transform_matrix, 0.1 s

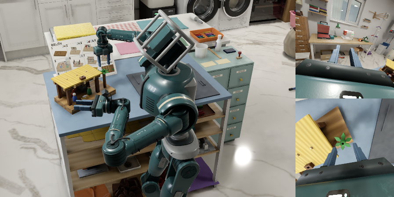R 279 -620 211, 0 1 -100, -95 -32 -1, 50. L 455 13 344, 97 -26 0, -26 -97 -1, 30. Base. Camera 412 1327 1225, -17 -82 -55, -98 21 0
right matrix: 0.318 -0.948 0.003 0.279 -0.948 -0.318 0.011 -0.620 -0.010 -0.006 -1.000 0.211; gripper: 0.050
left matrix: -0.008 -0.258 0.966 0.455 -0.010 -0.966 -0.258 0.013 1.000 -0.012 0.005 0.344; gripper: 0.030
base: 0.000 0.000 0.000

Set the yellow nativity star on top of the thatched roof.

right matrix: 0.477 -0.878 -0.026 0.251 -0.877 -0.478 0.040 -0.632 -0.047 0.004 -0.999 0.223; gripper: 0.065
left matrix: -0.008 -0.258 0.966 0.455 -0.011 -0.966 -0.258 0.013 1.000 -0.012 0.005 0.344
